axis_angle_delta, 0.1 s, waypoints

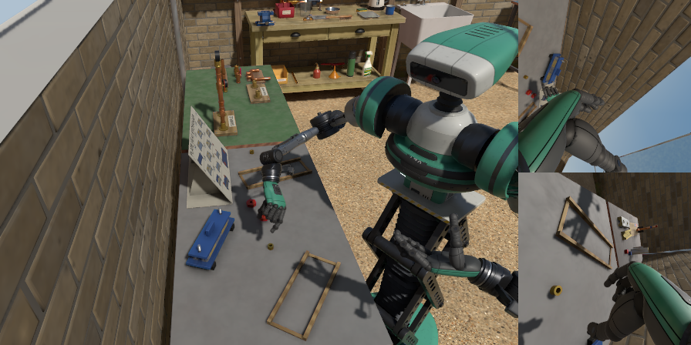R 428 -292 124, 54 -4 -84, 7 100 0, 44, tips 15 6 124, 15 87 126, 6 44 74, -10 40 66, -22 39 59. L 394 210 448, 8 -64 77, -62 57 54, 96, tips 15 12 123, 21 -106 124, 4 -106 125, -13 -107 122, -28 -104 102. Base. Camera 1022 481 1028, -48 -66 -58, -80 60 -2

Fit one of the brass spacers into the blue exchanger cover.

right position: -1.2 1.1 -7.0; rotation: -0.04 -0.50 0.86 5.1; gripper: 4.4; thumb: 0.0 0.0 0.0; middle: 0.0 0.0 0.0; ring: 0.0 0.0 0.0; little: 0.0 0.0 0.0
left position: 0.1 0.1 0.0; rotation: 1.00 -0.01 -0.09 0.7
base: 0.0 0.0 0.0
